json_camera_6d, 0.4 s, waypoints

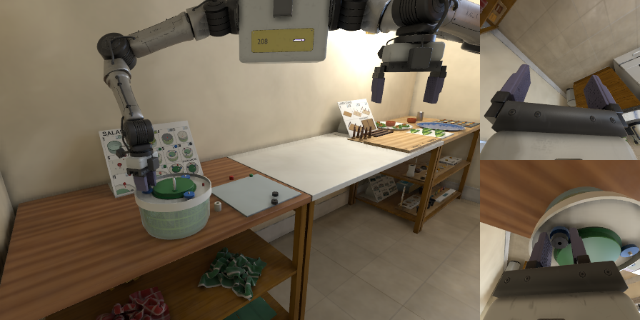R -304 79 833, 2 95 32, 29 -31 90, 33. L 348 -134 546, 1 95 32, 98 4 -17, 94. Base. Camera 498, -1 -95 -32
{"right": {"position": [-0.304, 0.079, 0.833], "rotation": [-0.956, -0.079, 0.283, 0.293, -0.311, 0.904], "gripper": 0.033}, "left": {"position": [0.348, -0.134, 0.546], "rotation": [0.177, -0.319, 0.931, 0.984, 0.044, -0.172], "gripper": 0.094}, "base": [0.000, 0.000, 0.000]}

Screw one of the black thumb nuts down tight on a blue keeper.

{"right": {"position": [-0.304, 0.079, 0.832], "rotation": [-0.833, 0.191, -0.519, -0.553, -0.261, 0.791], "gripper": 0.033}, "left": {"position": [0.348, -0.134, 0.545], "rotation": [0.177, -0.319, 0.931, 0.984, 0.044, -0.171], "gripper": 0.094}, "base": [0.000, 0.000, 0.000]}
